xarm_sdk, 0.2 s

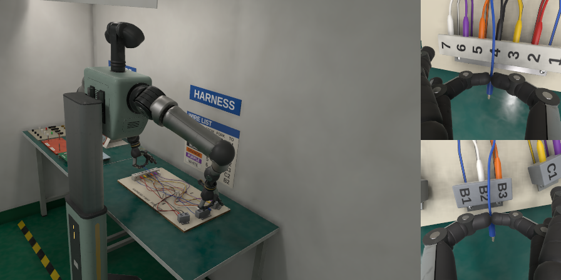R 394 -289 67, 17 20 -96, 99 -4 16, 0, tips 0 -9 129, 23 82 144, 0 7 131, -23 84 143. L 386 297 69, 25 -20 -95, -97 -3 -25, 0, tips 0 9 129, 23 -78 145, 0 -8 131, -23 -78 145. Base. Camera -666 -1316 977, 67 66 -34, 72 -68 9
right.set_servo_cartesian([393.8, -288.8, 67.4, 170.4, -11.9, 89.6])
right.set_gripper_position(0)
right.move_thumb(0.0, -8.5, 128.9)
right.move_index(23.0, 82.1, 143.7)
right.move_middle(0.0, 7.4, 130.8)
right.move_ring(-23.0, 83.5, 143.4)
left.set_servo_cartesian([386.1, 297.1, 68.7, -165.3, -11.7, -91.5])
left.set_gripper_position(0)
left.move_thumb(0.0, 9.3, 128.9)
left.move_index(23.0, -78.3, 144.6)
left.move_middle(0.0, -7.9, 130.9)
left.move_ring(-23.0, -77.7, 144.9)
base.move(0.0, 0.0, 0.0)

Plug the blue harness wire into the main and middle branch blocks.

right.set_servo_cartesian([386.7, -259.7, 72.0, 169.5, -12.2, 89.8])
right.move_thumb(0.0, 0.4, 122.8)
right.move_index(23.0, 81.6, 144.0)
right.move_middle(0.0, -7.6, 120.6)
right.move_ring(-23.0, 88.6, 139.9)
left.set_servo_cartesian([365.9, 267.6, 73.4, -160.5, -11.5, -92.5])
left.move_thumb(0.0, -0.7, 121.9)
left.move_index(23.0, -78.0, 144.8)
left.move_middle(0.0, 8.1, 119.9)
